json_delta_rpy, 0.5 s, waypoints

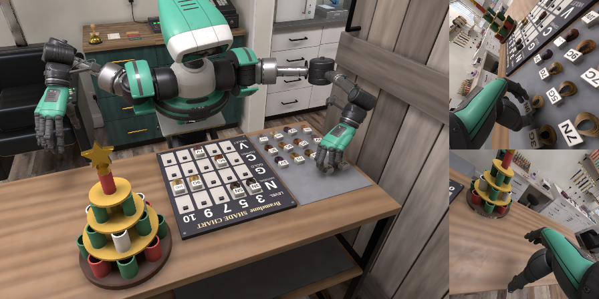R 367 -436 1024, 1 -1 -100, 92 -38 1, 96, tips 15 -12 123, 21 106 124, 4 106 125, -13 107 122, -28 104 102. L 596 292 889, 17 3 -98, -19 98 0, 31, tips 15 -24 124, 24 -70 125, 7 -70 125, -10 -40 66, -21 -39 59. Base. Camera 1183 -271 1503, -75 28 -60, 35 94 0

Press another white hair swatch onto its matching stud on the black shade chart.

{"right": {"position": {"x": 0.1, "y": -0.2, "z": -0.2}}, "left": {"position": {"x": 0.0, "y": -0.1, "z": -6.6}, "grip": 0.10, "thumb": {"thumb_x": 0.8, "thumb_y": -10.2, "thumb_z": -1.8}, "index": {"index_x": 0.1, "index_y": 4.6, "index_z": -0.8}, "middle": {"middle_x": 0.0, "middle_y": 4.3, "middle_z": -0.7}, "ring": {"ring_x": 0.0, "ring_y": 0.0, "ring_z": -3.0}, "little": {"little_x": 1.0, "little_y": 0.0, "little_z": -3.0}}}
